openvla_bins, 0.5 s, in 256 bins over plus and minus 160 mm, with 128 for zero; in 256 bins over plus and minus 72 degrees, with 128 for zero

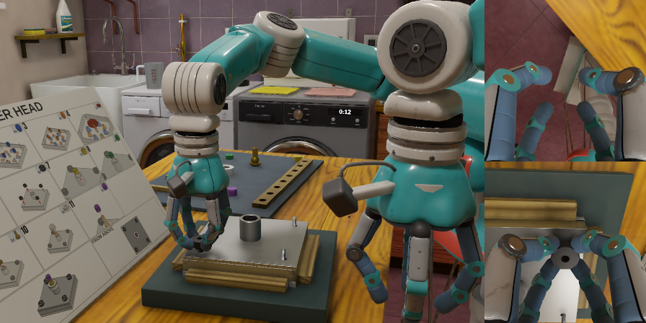R -60 110 730, 1 96 27, -55 -22 80, 19, tips 0 -16 122, 16 0 122, 0 16 122, -16 0 122. L 148 117 452, 0 96 27, -96 -7 26, 38, tips 0 25 123, 25 0 123, 0 -26 123, -25 0 123. Base. Camera 383, -1 -96 -27

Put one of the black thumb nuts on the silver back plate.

128 127 128 128 128 128 63 128 117 131 142 128 132 128 143 132 113 128 133 128 128 128 128 128 128 77 128 128 128 128 128 128 128 128 128 128 128 128 128 128 128
